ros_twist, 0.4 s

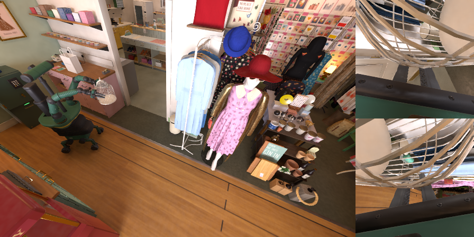R 708 -138 626, 87 11 -48, 47 8 88, 22. L 694 113 626, 88 -1 -48, -48 3 -88, 23. Base. Camera 1389 -1689 1675, 15 69 -70, 99 -16 5

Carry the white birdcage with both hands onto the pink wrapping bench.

right_twist: {linear: {x: 0.001, y: 0.001, z: -0.001}, angular: {x: 0.00, y: 0.00, z: 0.00}}
right_gripper: {position: 0.022}
left_twist: {linear: {x: 0.000, y: 0.001, z: 0.000}, angular: {x: 0.00, y: 0.00, z: 0.00}}
left_gripper: {position: 0.022}
cmd_vel: {linear: {x: -0.015, y: 0.031}, angular: {z: 0.105}}
